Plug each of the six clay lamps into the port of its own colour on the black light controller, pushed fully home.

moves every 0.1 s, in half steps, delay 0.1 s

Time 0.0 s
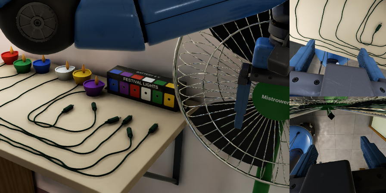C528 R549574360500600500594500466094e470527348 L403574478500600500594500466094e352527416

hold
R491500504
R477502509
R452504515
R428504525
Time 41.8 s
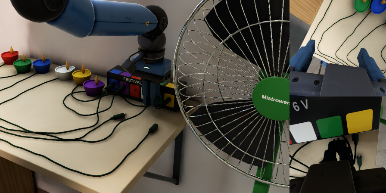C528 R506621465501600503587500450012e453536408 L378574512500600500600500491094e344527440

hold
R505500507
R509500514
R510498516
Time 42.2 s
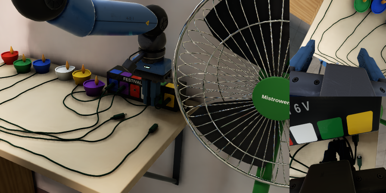C528 R507621466501600503587500450012e454535410 L377574512500600500600500491094e344527440

R509498514
R507498512502500499500
R507496514
R510496516503500497500
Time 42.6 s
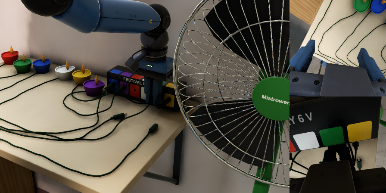C528 R508621467501600502587501450012e456533412 L377574511500600500600500491094e344527440

R509496514
hold
R506498511504500499500
hold
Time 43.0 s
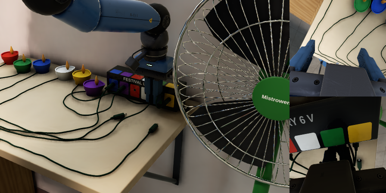C528 R508620468501600502587500450012e456533412 L377574511500600500600500491094e344527440

R509498512
R511496517
R515496524505500496500
R517494530509500495500
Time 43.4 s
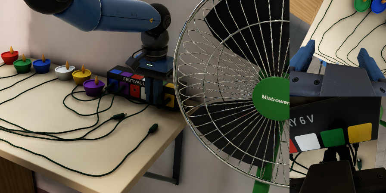C528 R508620468501600502587500450012e457533413 L377574511500600500600500491094e344527440

R521494535
R521492535509500495500
hold
hold
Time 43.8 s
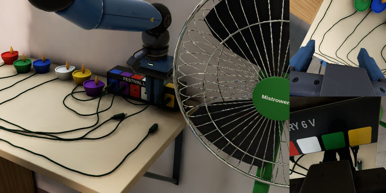C528 R509620469501600503587500450012e458532414 L377574511500600500600500491094e344527440

hold
R509496512505500496500
R502500499502500499511
R499500496
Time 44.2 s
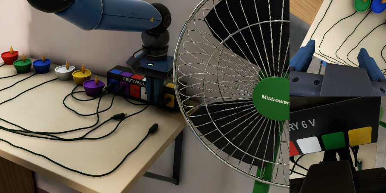C528 R509620469501600502587500450012e457533413 L377574512500600500600500491094e344527440

hold
hold
R499496498
R498486494
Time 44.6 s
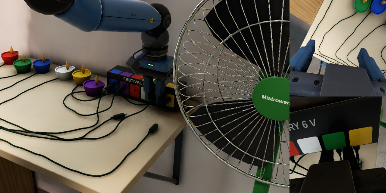C528 R508620469501600503587500450023e456533412 L377574512500600500600500491094e344527440

R495474491
R481474488498510501500
R465484481498520501500
R456494478498526501500
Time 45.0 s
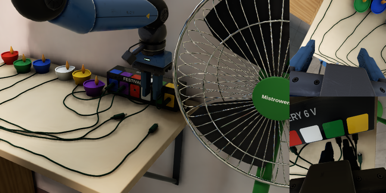C528 R504616466501600503583500444023e451536407 L378574512500600500600500491094e344527440

R451502477499530503500
R451506477499532503500
R451508475498534501500
R449508476498532501500
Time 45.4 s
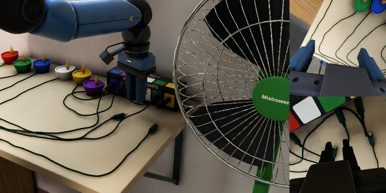C528 R493617461501600501566500425023e443540400 L377574512500600500600500491094e344527440

R449508478499530503500
R460506483499526503500
R470504487499520503500
R484502491500512500500
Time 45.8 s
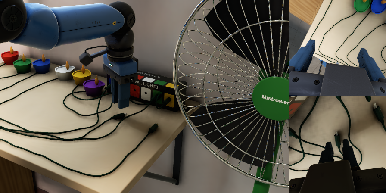C528 R484618457500600500550500414023e438541394 L377574512500600500600500491094e344527440

hold
hold
hold
R500512500
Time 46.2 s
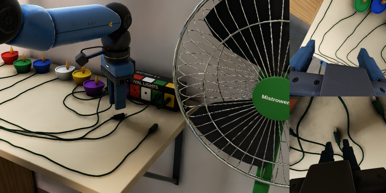C528 R484618456500600500549500413023e437541394 L378574512500600500600500491094e344527440

R498524501500498500500
R498530501
R500532500500498500500
R502528499
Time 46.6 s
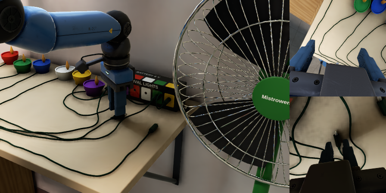C528 R483625456500600500550500413023e438541395 L377574512500600500600500491094e344527440

R500522500
R500512500
hold
hold
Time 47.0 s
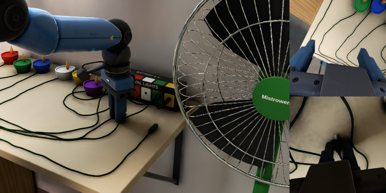C528 R484628456500600500550500413023e439541396 L377574512500600500600500491094e344527440

R499498498500500500477
hold
R500500500
hold
hold
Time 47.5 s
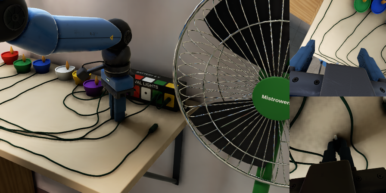C528 R484628456500600500550500413012e439541396 L377574512500600500600500491094e344527440

hold
R500498500
R500484500
R501468502500498500500
R506462504500494500500
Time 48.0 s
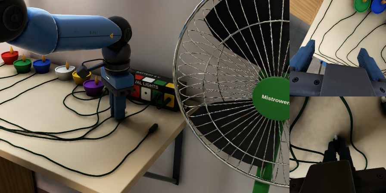C528 R484624456500600500550500414012e438541395 L377574512500600500600500491094e344527440

R513464508500488500500
R519474512502478499500
R522486513502468499500
R522492513500466500500
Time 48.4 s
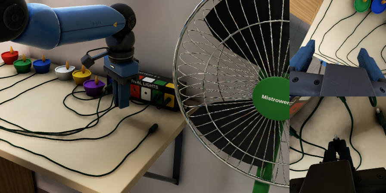C528 R487618459500600501564501423012e440541397 L377574512500600500600500491094e344527440

R525496516501466497500
R526498518501464497500
R523498517501466497500
R523502522502474499500
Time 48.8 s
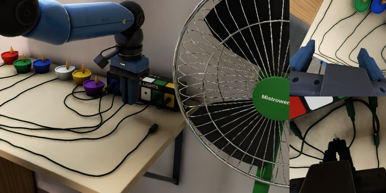C528 R493618463501600502582500443012e444539401 L377574512500600500600500491094e344527440

R524508525502482499500
R523512528502490499500
R518512526
R509506514
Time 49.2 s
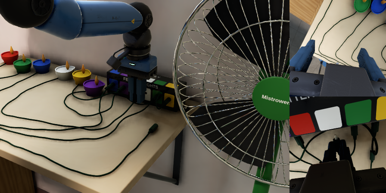C528 R498620469501600503587501450012e449537407 L378574512500600500600500491094e344527440

R501502504
hold
hold
R504498505
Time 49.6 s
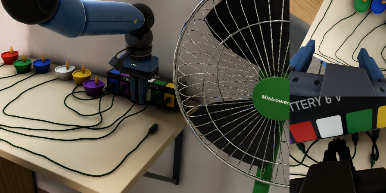C528 R498621469501600503587501450012e449537408 L377574512500600500600500491094e344527440

R507500512
R508500516
R508498516
R507496512
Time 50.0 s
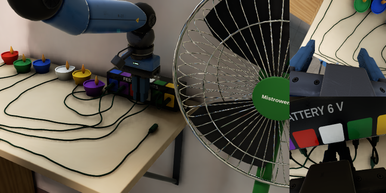C528 R499621472501600503587501450012e452535411 L378574512500600500600500491094e344527440

R509496514503500497500
R510496516
hold
hold
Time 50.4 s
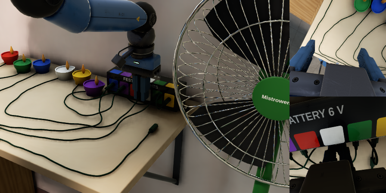C528 R500620472502600503587500450012e452535412 L377574511500600500600500491094e344527440

hold
R511496517
R515494524506498498500
R520494531507498495500
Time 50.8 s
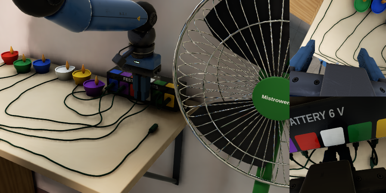C528 R500620472501600502587500451012e453534413 L377574511500600500600500491094e344527440

R521494535509500495500
R521492535
R520492531509500495500
hold
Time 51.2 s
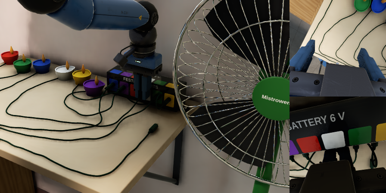C528 R500620474501600503587501451012e454533414 L377574511500600500600500491094e344527440

hold
R509496512505500496500
R502500499501500497510
R499500496500500500509
hold
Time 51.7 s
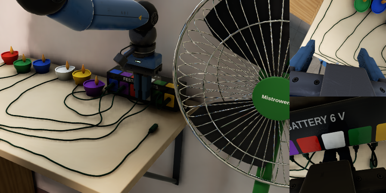C528 R500620473501600502587500451012e453534413 L377574512500600500600500491094e344527440

hold
hold
hold
R499498498
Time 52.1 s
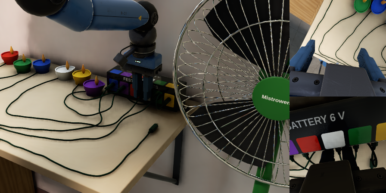C528 R500620473501600502587500451021e453534413 L377574512500600500600500491094e344527440

R497486497
R496474489
R493472464
R490478436500500500504
